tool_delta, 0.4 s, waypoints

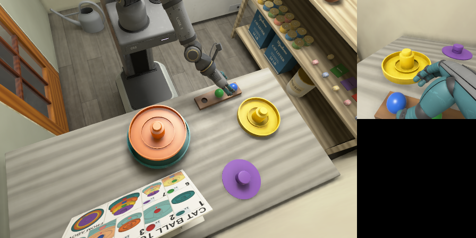R 231 720 471, 62 75 24, 34 2 -94, 56, tips 13 5 104, 18 73 105, 4 74 105. Base. Camera 1598, 3 92 40, 100 -3 0

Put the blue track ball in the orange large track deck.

R498500553498501497498t500501500i500499500m500499500
